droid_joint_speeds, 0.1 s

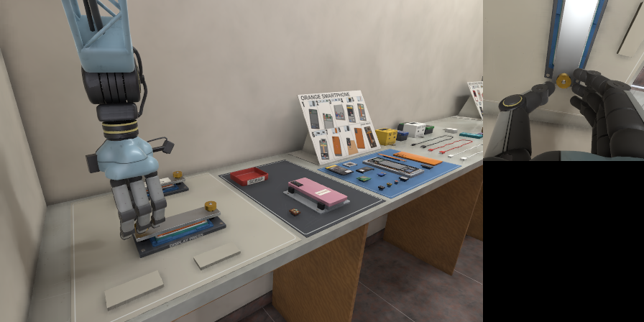R joints -37 59 -37 92 47 46 162, 771 155 69, 0 0 -100, -100 5 0, 31, tips 0 -28 176, 30 26 178, 0 26 178, -30 26 178. Torso joints 645. Base. Camera 278 323 358, 68 -66 -33, -70 -71 -1

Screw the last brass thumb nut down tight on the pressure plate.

[-0.04, -0.24, -0.06, 0.11, -0.16, 0.08, -0.20, 0.78, 0.000, -0.021, -0.001, 0.000, 0.021, 0.000, 0.000, 0.016, -0.002, 0.000, 0.019, 0.001, 0.000, 0.000, 0.000, 0.00]
